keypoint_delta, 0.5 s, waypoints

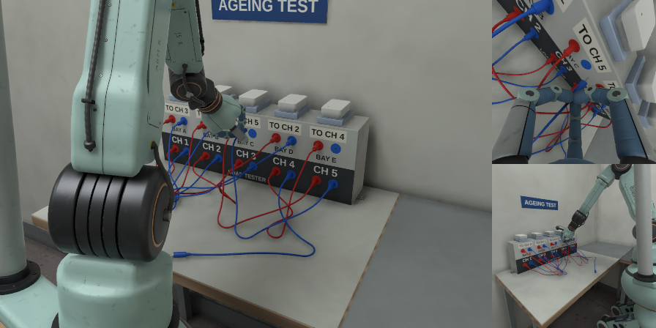R -26 375 955, 39 73 57, 92 -33 -21, 1, tips 0 -9 132, 6 3 130, -7 7 133. Base. Camera 546, -1 43 90, 100 3 0

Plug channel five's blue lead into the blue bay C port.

R508512522504498500496501502t500508495i492496495m510491491
